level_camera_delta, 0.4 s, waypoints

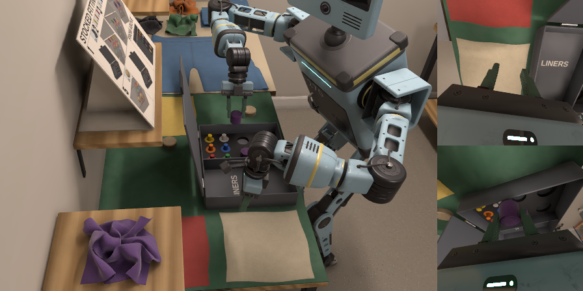R 99 1016 1292, 1 89 -46, 100 1 3, 41. L 105 985 854, -18 98 0, 8 1 100, 46. Base. Camera 1126, 2 67 74, 100 -3 0

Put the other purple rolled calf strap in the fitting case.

R525525467500496500495 L500500500500500500499 B500500500
